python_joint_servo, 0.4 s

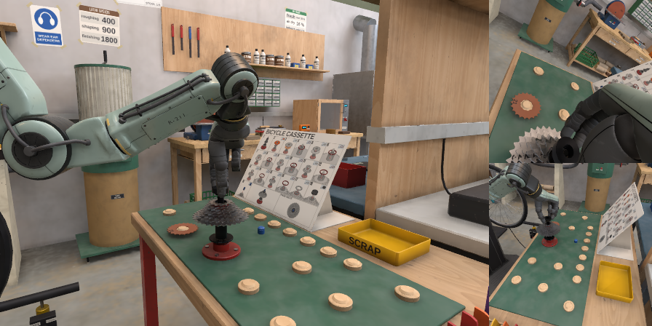R joints 7 24 93 40 -110 -72, 597 58 162, 0 0 -100, 15 99 0, 32, tips 20 31 148, 31 82 150, 8 81 149, -14 51 68. Torso joints 780. Base. Camera 456 -625 340, 27 95 -18, 96 -28 0
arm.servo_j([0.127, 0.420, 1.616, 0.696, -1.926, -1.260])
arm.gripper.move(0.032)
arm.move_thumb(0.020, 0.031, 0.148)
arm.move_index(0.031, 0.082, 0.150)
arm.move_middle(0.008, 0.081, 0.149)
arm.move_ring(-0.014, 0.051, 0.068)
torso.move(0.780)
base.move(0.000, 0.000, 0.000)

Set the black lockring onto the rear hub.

arm.servo_j([0.127, 0.411, 1.592, 0.690, -1.901, -1.283])
arm.gripper.move(0.017)
arm.move_thumb(0.021, 0.045, 0.145)
arm.move_index(0.030, 0.073, 0.148)
arm.move_middle(0.008, 0.074, 0.147)
